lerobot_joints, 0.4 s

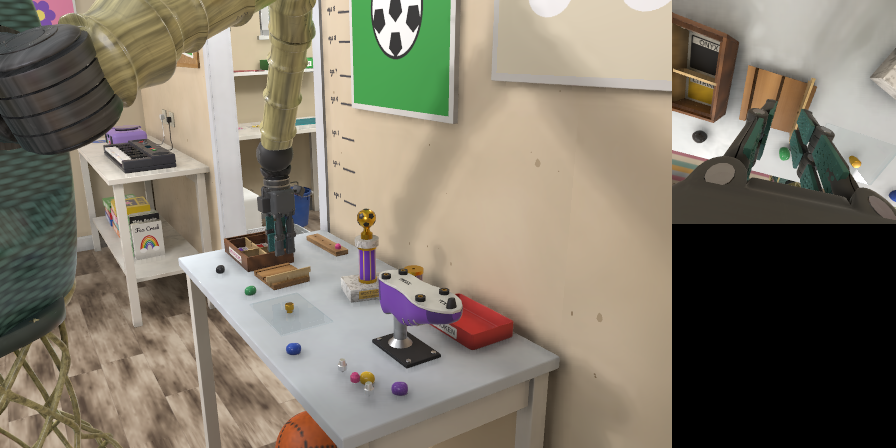R joints 114 6 25 94 129 33 82, 775 -61 856, 1 0 -100, -51 -86 0, 30. Torso joints 749. Base. Camera -408 -877 1344, 84 46 -29, 48 -88 -3
{"j1.pos": 114.4, "j2.pos": 5.8, "j3.pos": 24.6, "j4.pos": 93.6, "j5.pos": 129.4, "j6.pos": 32.8, "j7.pos": 81.5, "grip.pos": 27, "t1.pos": 749.0, "forward.pos": 0.0, "left.pos": 0.0, "turn_left.pos": 0.0}

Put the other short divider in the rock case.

{"j1.pos": 113.7, "j2.pos": 6.1, "j3.pos": 23.5, "j4.pos": 94.4, "j5.pos": 128.4, "j6.pos": 31.7, "j7.pos": 81.6, "grip.pos": 27, "t1.pos": 749.1, "forward.pos": -0.2, "left.pos": 0.0, "turn_left.pos": 0.0}
